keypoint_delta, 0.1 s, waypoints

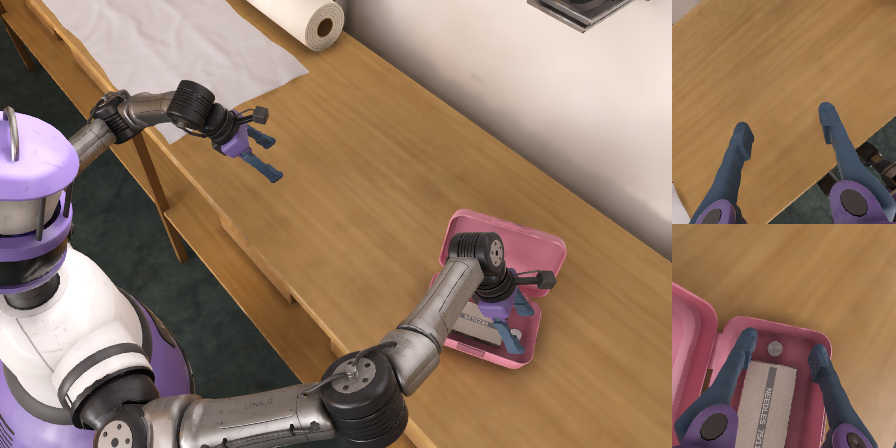R 335 915 452, 51 83 -22, -41 1 -91, 65. L -132 834 793, 60 79 13, 21 0 -98, 82. Camera 970, 0 80 60, 100 0 0

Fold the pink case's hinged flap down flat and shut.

R487397500505480554509524559 L500499500499502500497502499
